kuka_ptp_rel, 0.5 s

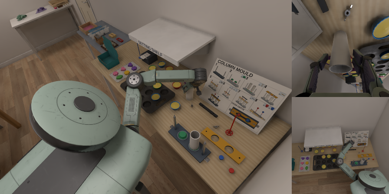R joints -33 113 93 96 96 96 70, 806 -59 921, 33 38 -87, -75 66 0, 70. Torso joints 593. Base. Camera 51 -365 1764, 49 48 -73, 54 -82 -18

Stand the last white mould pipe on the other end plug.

PTP_REL {A1 -0.01, A2 0.06, A3 -0.03, A4 -0.08, A5 -0.08, A6 0.06, A7 0.11}
GRIP(30.1)
